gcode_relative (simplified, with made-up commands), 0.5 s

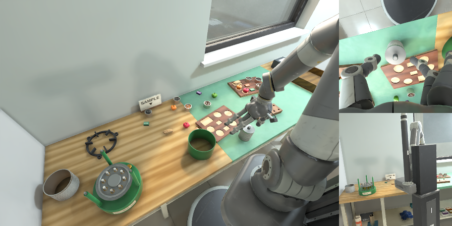R 230 -314 111, 0 0 -100, 59 81 0, 79, tips 0 -52 176, 30 124 157, 0 50 178, -30 124 157. Camera 184 353 767, 48 -50 -72, -74 -67 -4

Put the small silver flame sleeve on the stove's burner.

G91 G1 X0.2 Y-0.9 Z-31.2 A0.0 B0.0 C0.0 S79.1
